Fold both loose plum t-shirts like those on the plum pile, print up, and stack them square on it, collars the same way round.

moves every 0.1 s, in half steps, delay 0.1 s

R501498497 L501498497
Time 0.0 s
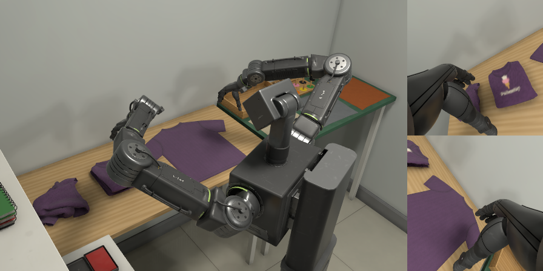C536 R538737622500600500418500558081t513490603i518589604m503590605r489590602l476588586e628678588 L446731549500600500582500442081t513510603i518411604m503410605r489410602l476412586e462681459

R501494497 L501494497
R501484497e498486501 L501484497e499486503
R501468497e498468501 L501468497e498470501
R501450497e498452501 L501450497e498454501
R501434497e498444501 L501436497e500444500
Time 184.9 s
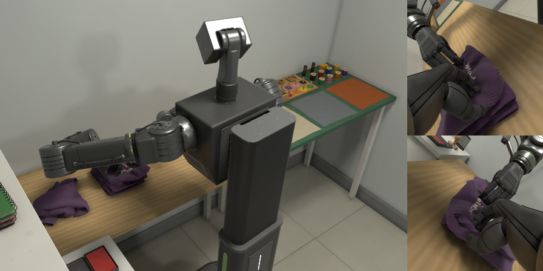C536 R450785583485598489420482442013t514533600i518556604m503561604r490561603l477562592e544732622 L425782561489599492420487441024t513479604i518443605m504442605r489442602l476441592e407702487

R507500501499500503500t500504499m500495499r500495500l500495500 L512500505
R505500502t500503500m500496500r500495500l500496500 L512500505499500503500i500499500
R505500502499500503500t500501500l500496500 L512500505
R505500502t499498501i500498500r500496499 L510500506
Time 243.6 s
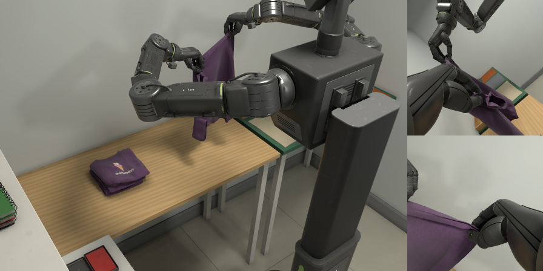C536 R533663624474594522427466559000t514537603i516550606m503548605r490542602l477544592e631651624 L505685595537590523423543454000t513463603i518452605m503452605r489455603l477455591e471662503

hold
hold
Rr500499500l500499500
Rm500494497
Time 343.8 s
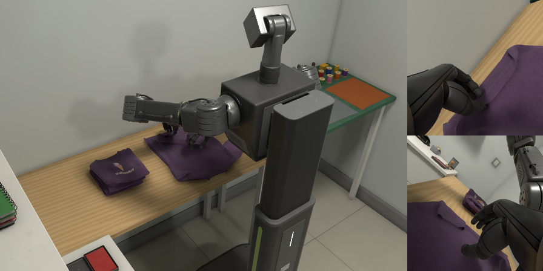C536 R505781608463590477423456453039t512514604i518565605m503565605r490566602l477567592e603725655 L481789645495599513535514408009t513472605i518450605m503449605r490449603l477447592e453708564

L545506514505482502500
L526504507
L512502503
hold
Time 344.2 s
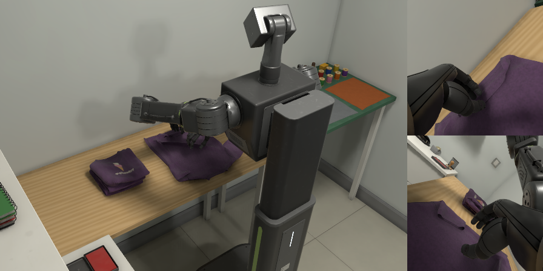C536 R505781608463590477423456453039t512514604i518565605m503565605r490566602l477567592e603725655 L487789648493599515543517411009t513472605i518450605m503449605r490449603l477447592e458713569

hold
hold
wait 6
R506500486500498500500 L502502499
R512500474 L503504501
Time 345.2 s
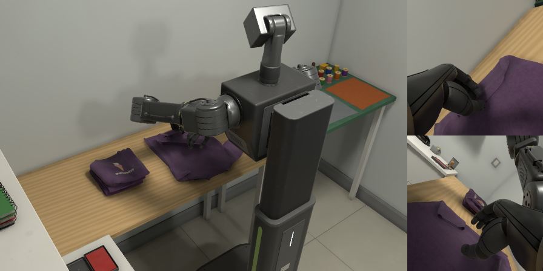C536 R505781608463590477423456453039t512514604i518565605m503565605r490566602l477567592e603725655 L488790648492599515544517412009t513472605i518450605m503449605r490449603l477447592e458713570

R516502463500496500500 L503506501503500501500
R519502457500496500500 L504506503
R521502452500496500500 L504506503
R521502452500496500500 L504508503
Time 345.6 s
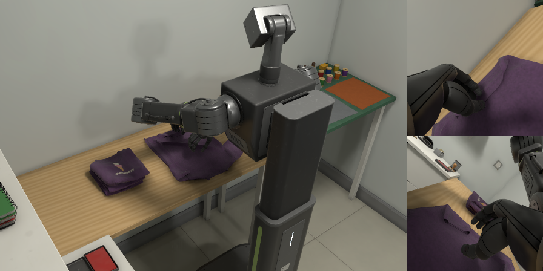C536 R507782603463590476424456452039t512514604i518565605m503565605r490566602l477567592e604727654 L488791649492598516544518412009t513472605i518450605m503449605r490449603l477447592e459714570

R520502455500494500500 L505506502
R518502460 L505506502
R512502470
hold
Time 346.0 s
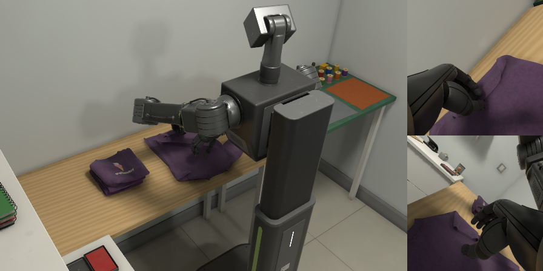C536 R510782596464590476425456450039t512514604i518565605m503565605r490566602l477567592e606732651 L489792649492598516544518412009t513472605i518450605m503449605r490449603l477447592e460715571

hold
hold
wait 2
L501502497
L501504497
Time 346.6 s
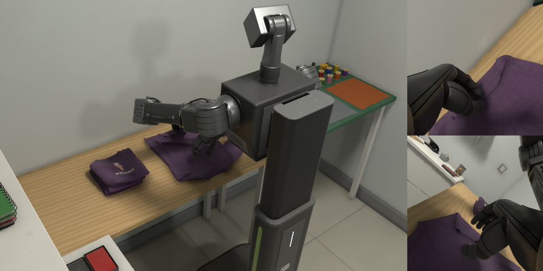C536 R511782595464590475425456450039t512514604i518565605m503565605r490566602l477567592e607733649 L489792649492598516544518412009t513472605i518450605m503449605r490449603l477447592e460715571

L501506497501500502500
L499506498503502501500
L499508498
L501508497
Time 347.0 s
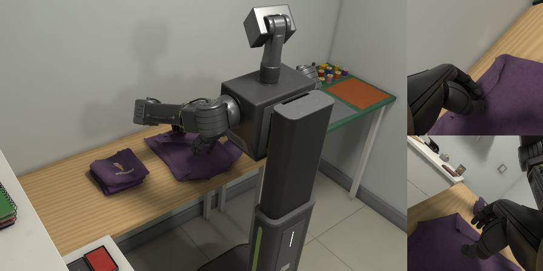C536 R511782595464590475425456450039t512514604i518565605m503565605r490566602l477567592e607733649 L489793649492598517543519412009t513472605i518450605m503449605r490449603l477447592e460716571

L501508497
L502506499501500502500
L502504499
hold
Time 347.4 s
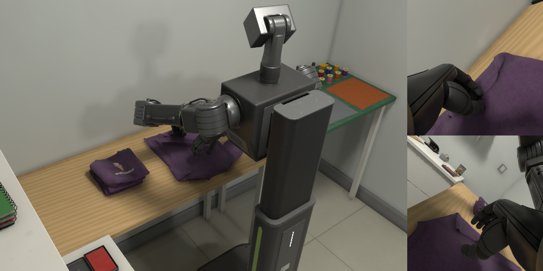C536 R511782595464590475425456450039t512514604i518565605m503565605r490566602l477567592e607733649 L489794649492598518543519412009t513472605i518450605m503449605r490449603l477447592e461717571

hold
hold
L499502498497500499500l500501500
L499504498491500495500
L500504500489500492500
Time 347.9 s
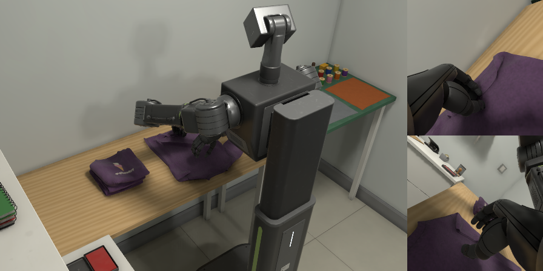C536 R511782595464590475425456450039t512514604i518565605m503565605r490566602l477567592e607733649 L489795649491598517543519412009t513471605i518450605m503449605r490449603l477447592e461718571

hold
L498502501494500496500t500504500i500498500m500498500r500497500l500497500
R501498497 L497500504494500496500
L497500504494500496500t500507500i500496500m500496500r500496500l500495500
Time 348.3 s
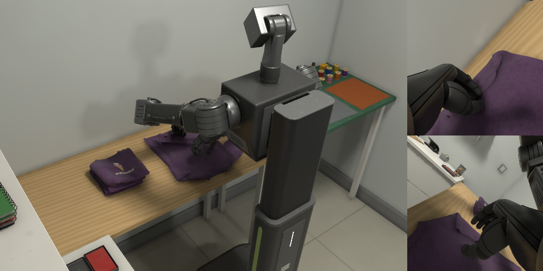C536 R511782595464590475425456450039t512514604i518565605m503565605r490566602l477567592e607733649 L489795649494599512543513411010t512471604i518449605m503449605r490448603l477447592e461716571

L496500506494500496500t500507500
Lt500509500i500495500m500495500r500496500l500496500
L496500506495500498500t500509500
Lt500510500i500495500m500495500r500495500l500496500
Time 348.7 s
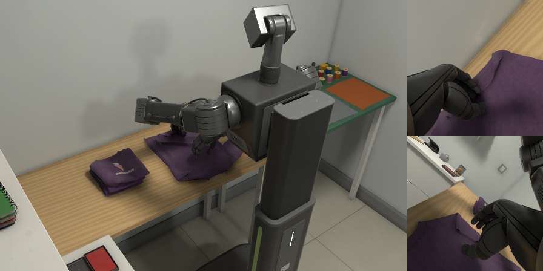C536 R511782595464590475425456450039t512514604i518565605m503565605r490566602l477567592e607733649 L488795650496600509544510411019t513477604i518445605m503445605r490444603l477442592e461716572

L496500506t500509501e505492511
L498500505497500499500t500509501i500495500m500495500r500495500l500495500
L498500505t501508501m500497500
L497500504497500499500t501509500i500495500m500496500r500496500l499496500
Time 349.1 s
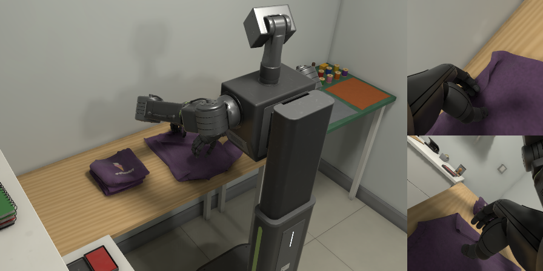C536 R511782595464590475425456450039t512514604i518565605m503565605r490566602l477567592e607733649 L488795652497600507544508410032t512484604i518440605m503440605r490439603l477437592e462714574

L495500504497500499500i500497500m500497500
L495500504t501508500i500496500m500495500r500496500l500496500
L495500504t500505500
L498500505499500498500t500506500i500496500m500496500r500495500l500495500
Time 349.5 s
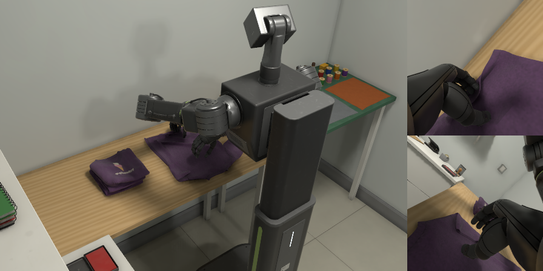C536 R511782595464590475425456450039t512514604i518565605m503565605r490566602l477567592e607733649 L487795653497600505544506410044t513492604i518435605m503435605r490435603l477433592e462714575

L498500505t500504500m500497500
L497500504500500500500t500505500i500495500m500496500r500495500l500496499
L497498504504500503500t500503500
L497498504t500504500i500495500m500495500r500496500l500498500
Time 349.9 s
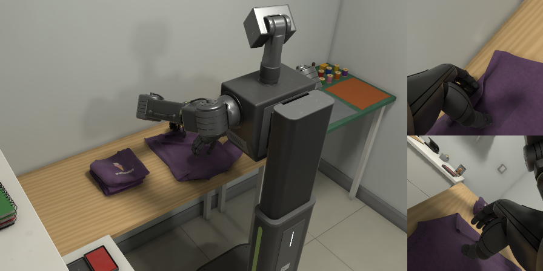C536 R511782595464590475425456450039t512514604i518565605m503565605r490566602l477567592e607733649 L487795654498600505544505410052t513496604i518431605m503431605r490430603l477429592e463714575

L497498504t499503500m500497500
L497500504t499504500i500496500m500495500r500496500l500496500
L498500505500500500500m500497500
L498500505t499504500i500496500m500495500r500495500l500495498
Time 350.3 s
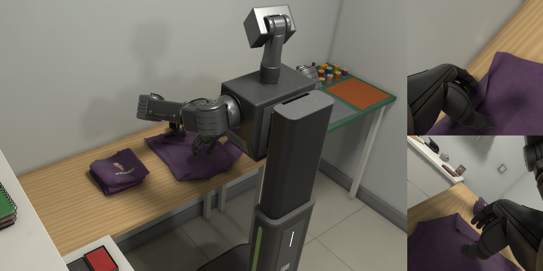C536 R511782595464590475425456450039t512514604i518565605m503565605r490566602l477567592e607733649 L486795654497600506544507410060t513499604i518427605m503427605r490427603l477426592e463714575

L498500505m500497500l500497499
L495500504t500504500i500495500m500496500r500495499l500496498
L495498504499500498500t500502500m500497500
L495498504t500503500i500495500m500496500r500496500l500497499
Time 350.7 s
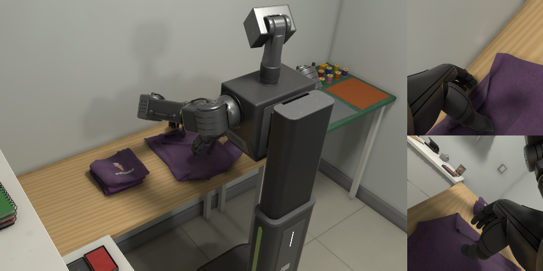C536 R511782595464590475425456450039t512514604i518565605m503565605r490566602l477567592e607733649 L486795656497600506544506410069t512504604i518422605m503422605r489421602l477421590e464714576

L497498504i500497500m500497500
L497500504
hold
Lt500499500
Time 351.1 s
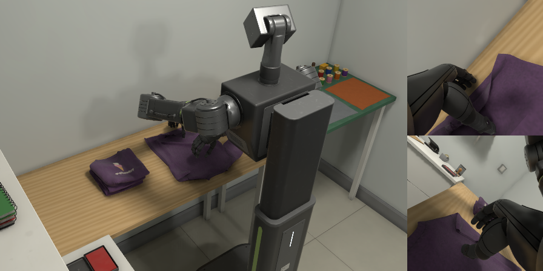C536 R511782595464590475425456450039t512514604i518565605m503565605r490566602l477567592e607733649 L485795656498600505544505410076t512507604i518418605m503419605r489418602l477419589e464714576

Lt500498500
Lt500497500
hold
Lt500498500
Lt500498501
hold
Lt500498501
hold
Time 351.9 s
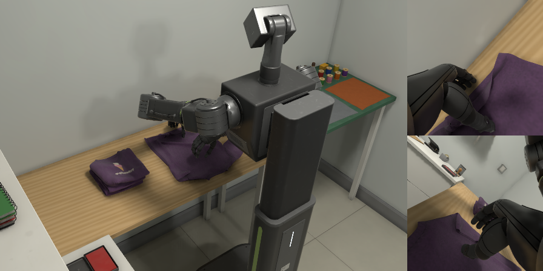C536 R511782595464590475425456450039t512514604i518565605m503565605r490566602l477567592e607733649 L485795657498600505544505410073t512504605i518418605m503419605r489418602l477418589e464714576

L501496497501500502500m500499500
L501492497504500505500
L502488495507500505500
L500486496510500506500t500497500i500502500m500502500r500502500l500501500
L497488499512500507500t500496501m500501500r500506500l500504502
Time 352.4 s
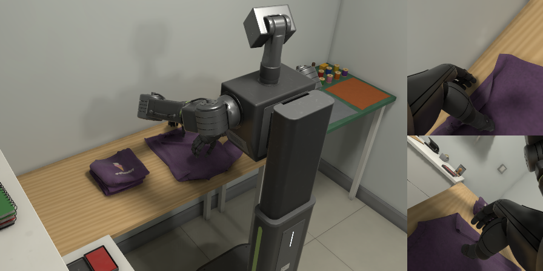C536 R511782595464590475425456450039t512514604i518565605m503565605r490566602l477567592e607733649 L485794656496600507544508410072t513503605i518418605m503418605r489418602l477418589e464714576

L495490503514500506500t500501500i499500500r500501500l500501500
L493494504512500505500t500499500i500501500r500503500l499500500
L491496504511500504500t500495500i500503500m500502500r500503500l500501500
L489498505t500498499i500504500m500505500e501500502
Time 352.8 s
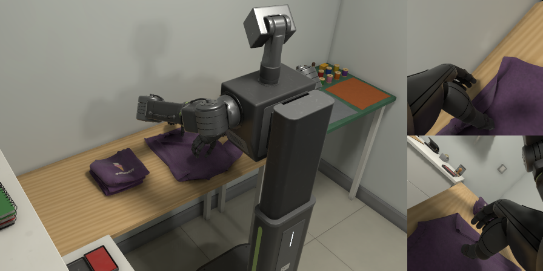C536 R511782595464590475425456450039t512514604i518565605m503565605r490566602l477567592e607733649 L484793657493599514543515411069t513501605i517420605m503419605r489421602l477421590e463715575

L489498505505500502500t500499499i500504500r500504500l500504501
L489498505t500499499i500504500m500505500
L490498507t500496500i500504500m500505500r500504500l500504501
L490500507503500501500t500495500i500504500m500505500
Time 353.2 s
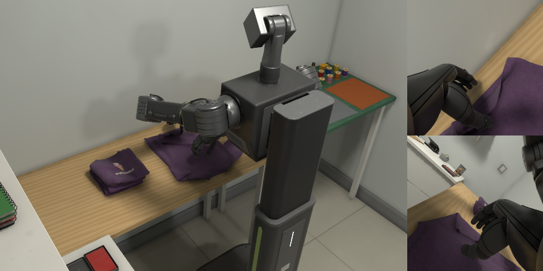C536 R511782595464590475425456450039t512514604i518565605m503565605r490566602l477567592e607733649 L482793658492598516543518412060t513498604i518425605m503424605r490426602l477425591e463715574

L490500507i500501500m500501500r500504500l500504501
L490500507504500503500t500490500i500505500m500502500r500503500
L490500507t500496500m500505500r500504500l500504500
L490500507t500496500m500505500
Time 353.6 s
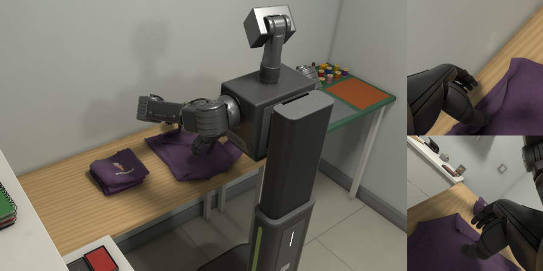C536 R511782595464590475425456450039t512514604i518565605m503565605r490566602l477567592e607733649 L481793660491598517543519412049t513490605i517429605m503428605r490430602l477429592e463715575

L490498507503500501500t500497500i500505500m500505500r500505500l500504500
L490498507t500499500i500501500m500501500r500505500l500504500
L490498507503500501500t500493500i500504500m500502500r500505500l500504500
L490500507503500501500t500499500m500502500r500502500l500501500
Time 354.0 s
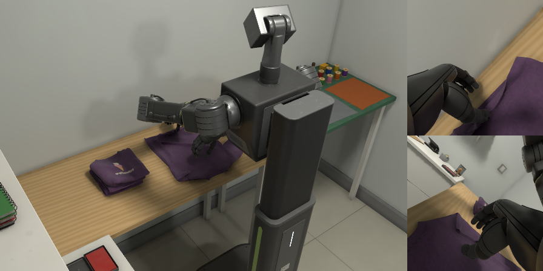C536 R511782595464590475425456450039t512514604i518565605m503565605r490566602l477567592e607733649 L479793661491598518543521412042t513487605i517433605m503433605r490435603l477434592e463715575

L490500507504500503500t500496500i500505500m500505500r500504500l500504500
L490500507t500497500i500505500m500505500
L490500507t500496500i500505500m500505500r500505500l500504500
L490500507503500501500t500495500i500505500m500505500l500503500
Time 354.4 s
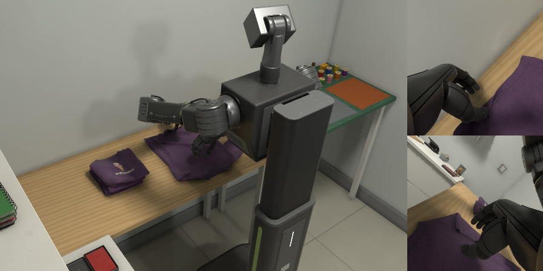C536 R511782595464590475425456450039t512514604i518565605m503565605r490566602l477567592e607733649 L478793663490598520543522412034t513484605i517438605m503437605r490439603l477437592e464716575

L490500507t500495499m500502499r500505500l500505500
L490500507503500501500t501489498i500506499m500503499r500505500l500505500
L492500506503500501500t500497500i500503500m500504500r500502500l500502500
L494500505503500501500t500496499i500503499m500502500r500503500l500504500
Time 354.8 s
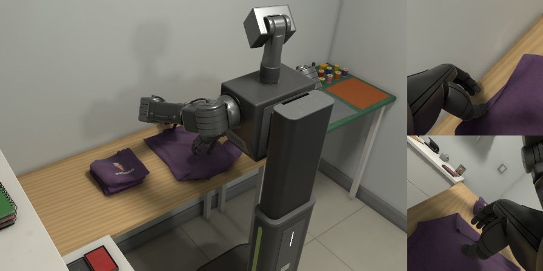C536 R511782595464590475425456450039t512514604i518565605m503565605r490566602l477567592e607733649 L476794664490597521543523413020t513476604i517444605m503441605r490445603l477443592e464716575

L496500502t499503501i500500501m500500501r500499500l500499500
Lt500498500i500502500m500501500r500502500l500503500
Lt500491498i500505499m500502499r500503500l500503500
Lt500501501i500499500m500501500r500499500l500499500
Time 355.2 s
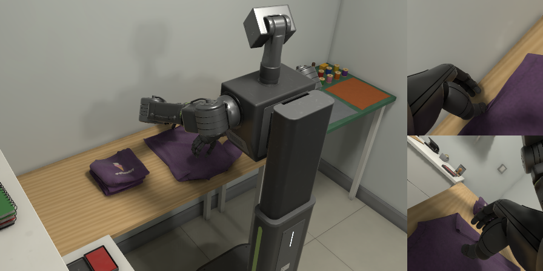C536 R511782595464590475425456450039t512514604i518565605m503565605r490566602l477567592e607733649 L475794665489597522543524413018t513475604i517446605m503443605r490446603l477444592e465717575

hold
Lm500500501
Lt500503500
hold
hold
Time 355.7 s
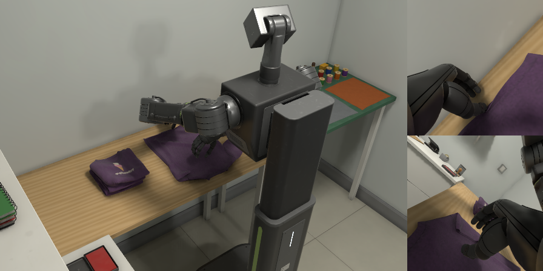C536 R511782595464590475425456450039t512514604i518565605m503565605r490566602l477567592e607733649 L475794665489597522543524413019t513476605i517444605m503444605r490444603l477443592e465717575

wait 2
L497474499500506500500t500501500i500499500m500499500r500499500l499499500e489478501
L493450499500512500500t500502500i500498500m500498500r500498500l499498500e477462494
L488440493503522501500e463450483
L481444480504528500500t500503500i500498500m500498500r500497500l500498500
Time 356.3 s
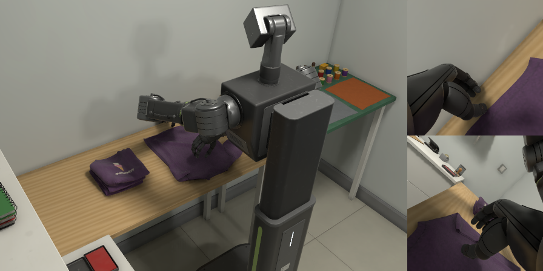C536 R511782595464590475425456450039t512514604i518565605m503565605r490566602l477567592e607733649 L475790665490597522539524411022t513478604i517443605m503443605r490443603l477441592e463715575

R501500497 L471454459506536499500l500498500
L457462439507542501500t500503500i500498500m500498500r500498500l500498500
L443470414507546501500m500498500r500498500l500498500
L434476401507548501500t500502500i500498500m500497500l500498500
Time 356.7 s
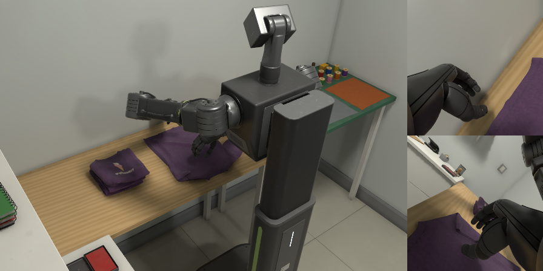C536 R511782595464590475425456450039t512514604i518565605m503565605r490566602l477567592e607733649 L470783659494596527522527406026t513480604i517441606m503441605r490441603l477439592e455708568

L433484395507548501500i500498500r500498500l500498500
L437492397509548500500t500502500i500498500l500498500
L445502400508546498500
L451512404508544498500t500502500i500499500m500499500r500499499l500499500
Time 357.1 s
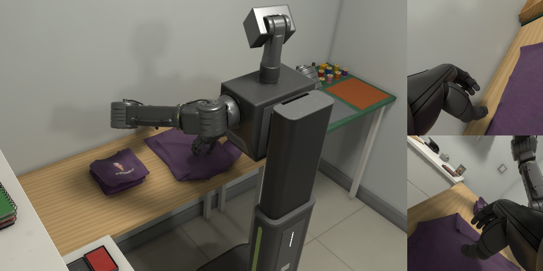C536 R511782595464590475425456450039t512514604i518565605m503565605r490566602l477567592e607733649 L460780644501595532497532405031t513482604i517439606m503439606r490439603l477437592e445705550

L459520407508542498500l500499500
L466528408506540499500i500499500m500499500r500499500l500499500
L473532413505536497500r500499500
L478532424505532497500
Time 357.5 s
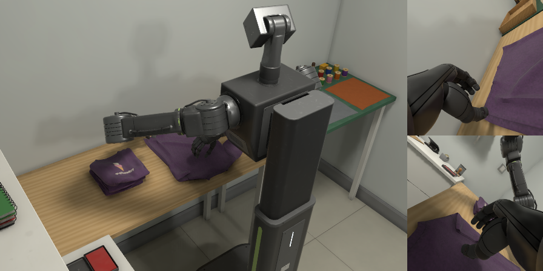C536 R511782595464590475425456450039t512514604i518565605m503565605r490566602l477567592e607733649 L454783630509594534476535410033t513483604i517438606m503438606r490438602l477436592e442709534

L487524446504522498500
hold
hold
hold
